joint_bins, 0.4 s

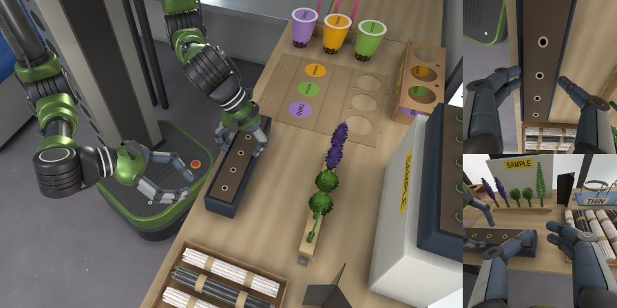R joints 22 0 110 75 -99 32, 572 -196 936, 81 46 -37, 50 -87 0, 21, tips 0 -19 145, 12 18 147, -12 18 147. L joints -32 18 97 -31 -88 -134, 559 -6 865, 1 0 -100, 93 37 1, 59, tips 0 38 145, 12 -38 147, -12 -38 147. Torso joints 576. Base. Camera 901 -387 1524, -42 43 -80, 73 68 -3

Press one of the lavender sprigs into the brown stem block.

90 107 130 118 176 122 42 128 128 128 128 128 128 128 128 128 146 106 172 156 136 181 126 128 125 128 128 131 128 128 131 128 128 128 128 128
